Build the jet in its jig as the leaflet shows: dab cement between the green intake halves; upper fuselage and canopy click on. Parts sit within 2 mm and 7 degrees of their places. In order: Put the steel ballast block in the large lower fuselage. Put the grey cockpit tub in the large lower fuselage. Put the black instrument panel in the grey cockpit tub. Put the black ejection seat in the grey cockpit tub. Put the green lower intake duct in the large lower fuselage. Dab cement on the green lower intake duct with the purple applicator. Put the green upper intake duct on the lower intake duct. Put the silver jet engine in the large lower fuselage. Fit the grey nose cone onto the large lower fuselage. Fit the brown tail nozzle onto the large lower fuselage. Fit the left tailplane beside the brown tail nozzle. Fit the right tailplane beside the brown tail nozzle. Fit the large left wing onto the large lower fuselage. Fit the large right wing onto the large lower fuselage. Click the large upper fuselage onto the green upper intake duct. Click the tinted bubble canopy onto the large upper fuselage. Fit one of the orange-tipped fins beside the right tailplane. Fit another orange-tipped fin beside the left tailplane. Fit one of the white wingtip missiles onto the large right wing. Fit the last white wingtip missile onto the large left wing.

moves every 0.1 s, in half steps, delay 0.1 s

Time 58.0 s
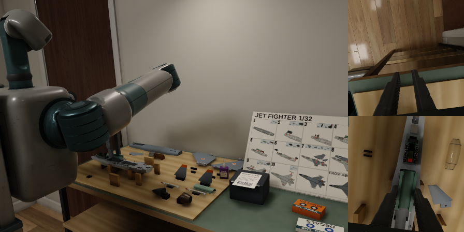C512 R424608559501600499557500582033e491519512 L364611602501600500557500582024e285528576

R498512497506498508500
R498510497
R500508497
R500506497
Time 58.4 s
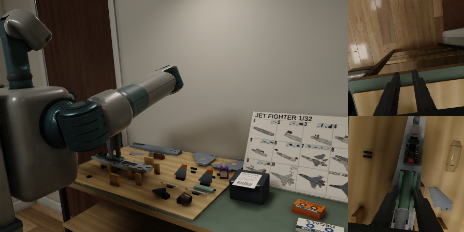C512 R424610559498600502556500583033e493521511 L365611602500600500557500582024e285528576

R502504496
R502502496
R502502496499500498500
R502502496498500497500
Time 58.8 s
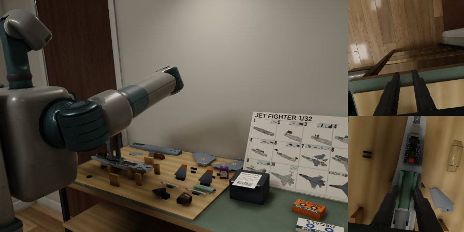C512 R424611559498600502556500583033e493521511 L364611602501600500557500582024e285528576

R500502497497500495500
R499502498497500495500
hold
hold
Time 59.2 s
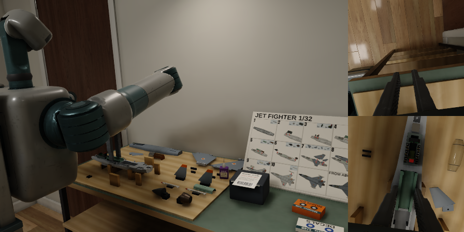C512 R424612559500600500556500583033e492521512 L364611602501600500557500582024e285528576

hold
R500502497499500498500
R500506497
R500508497
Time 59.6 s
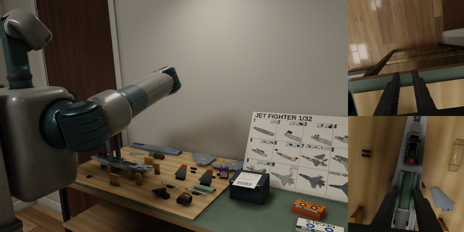C512 R424612559501600499556500583033e491521512 L364611602500600500557500582024e285528576

R500508497
hold
hold
R500500497500500500511
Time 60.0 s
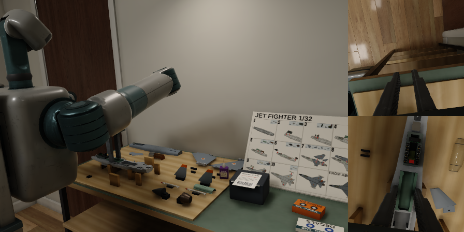C512 R424614559501600499556500583033e490522512 L364611602501600500557500582024e285528576

hold
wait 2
R500498497
R500488497
R505476497
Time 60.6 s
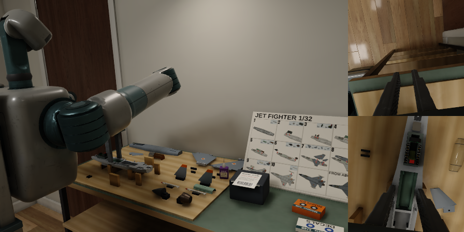C512 R424614559501600499556500583044e490522512 L364611602501600500557500582024e285528576

R519462492499500496500
R540458484496498491500
R575468474494496485500
R607482464491496480500
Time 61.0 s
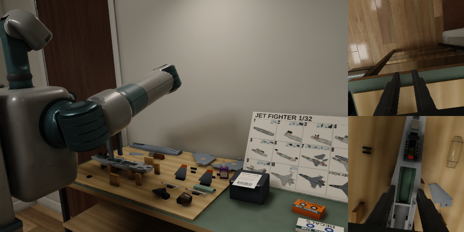C512 R427609558503600498556500583044e492519511 L364611602501600500557500582024e285528576

R629492458489494474500
R639494454488494472500e539474468
R643494454487494470500e536472468
R645494452484494470500
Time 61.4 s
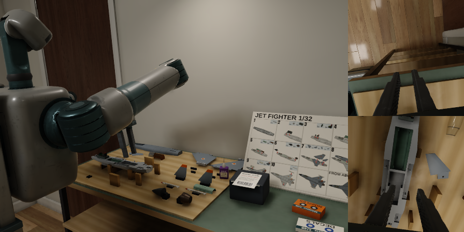C512 R447607552517598493553497585044e499514506 L365611602501600500557500582024e285528576

R645494452484494470500
R645496452484494470500
R645496452485494471500
R645494452485494471500
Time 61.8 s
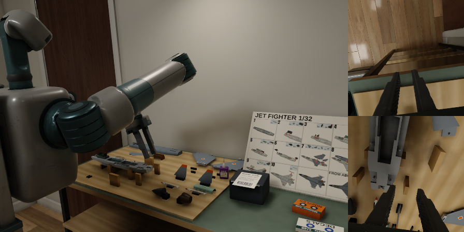C512 R471606545533593485549496587044e505511500 L364611602501600500557500582024e284528576

R645492452484494470500e530488469
R642492452484494470500e527488472
R642492452484494470500e525490473
R643492454485494471500
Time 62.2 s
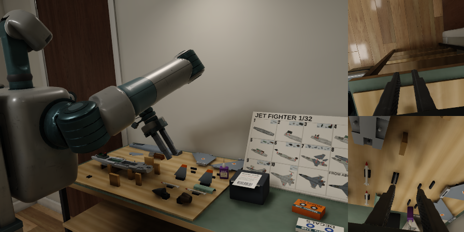C512 R496606537549585479546496589044e511508494 L364611602501600500557500582024e284528576

R643492454485494471500
R643492454484496470500
R642492452482496471500
R639492454483496473500
